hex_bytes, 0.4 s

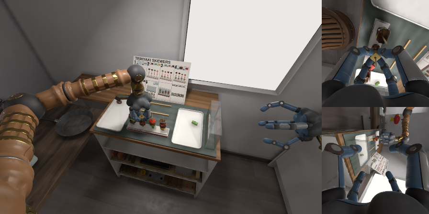R 451 499 392, -92 33 23, -5 -67 74, 112, tips 0 -66 179, 66 0 179, 0 66 178, -66 0 178. L -111 633 559, -1 100 0, -75 0 66, 23, tips 0 21 178, 20 0 177, 0 -21 178, -20 0 177. Base. Head 7 45. Camera 759, 0 71 71, 100 0 0

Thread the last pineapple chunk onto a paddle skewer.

8008008008008008006CF800800800800800800800800800800800800800800800800800800DF480D87E8368667F982B80274585279B80B82B800800800800800
